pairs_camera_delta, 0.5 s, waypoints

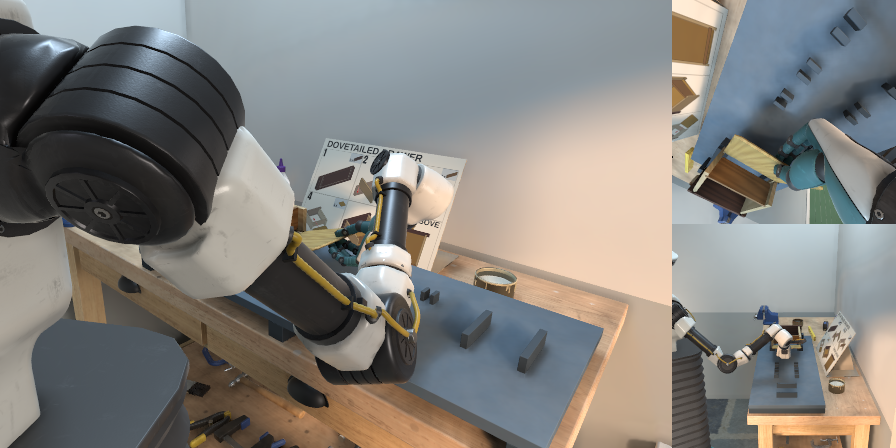R 11 29 904, -77 -10 63, 7 97 23, 0, tips 15 38 124, 21 52 125, 4 53 125, -13 54 121, -27 57 109. Base. Camera 462, 4 -94 -32

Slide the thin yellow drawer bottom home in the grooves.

position x=-9 y=+2 z=+7 rotation rx=-0.3 ry=-0.1 rz=+1.0 thumb thumb_x=+3 thumb_y=+23 thumb_z=-10 index index_x=-1 index_y=-13 index_z=-6 middle middle_x=+0 middle_y=-4 middle_z=-2 ring ring_x=+0 ring_y=+0 ring_z=+0 little little_x=+0 little_y=+0 little_z=+0 | base forward=+0 left=+0 turn_left=+0.0
